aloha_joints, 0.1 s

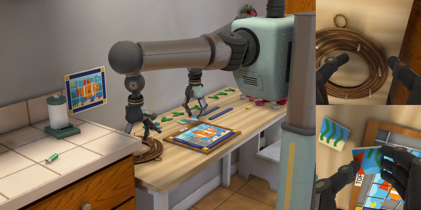R joints 94 17 -111 98 -69 0 -35, 493 -51 790, 1 1 -100, -90 -44 -1, 30, tips 0 -22 145, 23 27 146, 0 27 146, -23 27 146. L joints 109 78 -122 125 -75 -5 52, 380 385 822, 1 -2 -100, -12 99 -2, 60, tips 0 39 145, 23 -101 131, 0 -38 147, -23 -102 129. Torso joints 673. Base. Camera -686 1192 1410, 72 -62 -32, -66 -75 -3
[1.898, 1.359, -2.137, 2.184, -1.310, -0.084, 0.909, 0.48, 0.000, 0.039, 0.145, 0.023, -0.101, 0.131, 0.000, -0.038, 0.147, -0.023, -0.102, 0.129, 1.643, 0.295, -1.945, 1.714, -1.200, 0.007, -0.618, 0.24, 0.000, -0.022, 0.145, 0.023, 0.027, 0.146, 0.000, 0.027, 0.146, -0.023, 0.027, 0.146, 0.673, 0.000, 0.000, 0.000]

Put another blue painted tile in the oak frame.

[1.896, 1.359, -2.138, 2.183, -1.309, -0.085, 0.909, 0.47, 0.000, 0.040, 0.145, 0.023, -0.103, 0.128, 0.000, -0.038, 0.147, -0.023, -0.102, 0.129, 1.582, 0.242, -1.863, 1.747, -1.274, -0.047, -0.103, 0.12, 0.000, -0.010, 0.141, 0.023, 0.021, 0.145, 0.000, 0.021, 0.145, -0.023, 0.022, 0.145, 0.673, 0.000, 0.000, 0.000]
